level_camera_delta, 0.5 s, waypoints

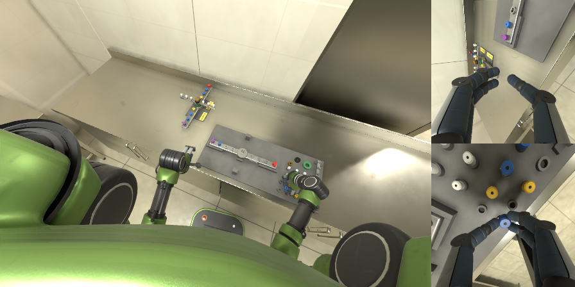R 386 871 198, 2 100 -6, 29 -7 -96, 12, tips 0 -14 144, 12 15 146, -12 15 146. L -125 729 341, 19 64 74, -16 77 -62, 13, tips 0 16 145, 12 -14 146, -12 -14 146. Base. Camera 941, 0 88 48, 100 0 0

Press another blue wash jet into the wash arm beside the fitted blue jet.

R378471600500485501488t500509497i500492498m500491497 L500500500500500500501t500500500i500500500m500500500 B500500500
